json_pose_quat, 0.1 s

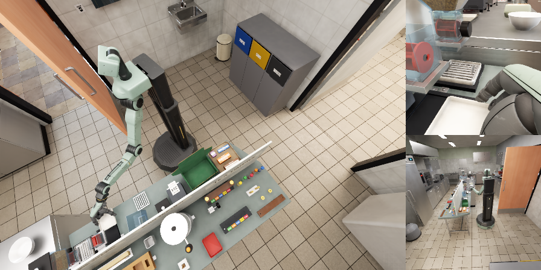R 752 357 70, 15 57 -81, 97 -23 2, 73, tips 19 -7 149, 20 118 150, 8 54 76, -13 52 68. Base. Camera 167 831 1353, -26 -33 -91, -73 68 -4
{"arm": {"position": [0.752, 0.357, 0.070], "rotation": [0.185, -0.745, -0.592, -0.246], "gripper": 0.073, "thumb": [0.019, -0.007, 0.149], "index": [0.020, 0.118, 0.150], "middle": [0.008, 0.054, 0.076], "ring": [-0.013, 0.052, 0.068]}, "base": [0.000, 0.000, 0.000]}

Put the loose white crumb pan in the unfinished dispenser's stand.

{"arm": {"position": [0.787, 0.368, 0.063], "rotation": [0.191, -0.741, -0.597, -0.242], "gripper": 0.058, "thumb": [0.020, 0.013, 0.152], "index": [0.020, 0.098, 0.153], "middle": [0.008, 0.053, 0.076], "ring": [-0.013, 0.051, 0.068]}}
